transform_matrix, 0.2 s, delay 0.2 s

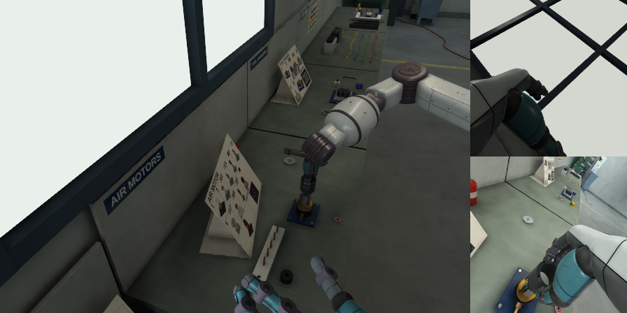R 654 -293 182, 4 0 -100, 0 -100 0, 49, tips 22 20 154, 34 90 155, 9 89 154. L 570 454 602, 79 -59 17, -50 -77 -39, 119, tips 21 13 152, 30 -130 154, 6 -130 154. Base. Camera 525 738 1003, 32 -75 -58, -93 -37 -2
right matrix: 0.999 0.003 0.036 0.654 0.003 -1.000 0.004 -0.293 0.036 -0.003 -0.999 0.182; gripper: 0.049; thumb: 0.022 0.020 0.154; index: 0.034 0.090 0.155; middle: 0.009 0.089 0.154
left matrix: -0.367 -0.497 0.786 0.570 -0.221 -0.775 -0.593 0.454 0.904 -0.391 0.174 0.602; gripper: 0.119; thumb: 0.021 0.013 0.152; index: 0.030 -0.130 0.154; middle: 0.006 -0.130 0.154
base: 0.000 0.000 0.000

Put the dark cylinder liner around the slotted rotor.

right matrix: 0.999 0.004 0.035 0.653 0.003 -1.000 0.003 -0.294 0.036 -0.003 -0.999 0.173; gripper: 0.035; thumb: 0.024 0.048 0.148; index: 0.032 0.075 0.151; middle: 0.009 0.077 0.151
left matrix: -0.366 -0.498 0.787 0.570 -0.220 -0.775 -0.593 0.455 0.904 -0.390 0.174 0.601
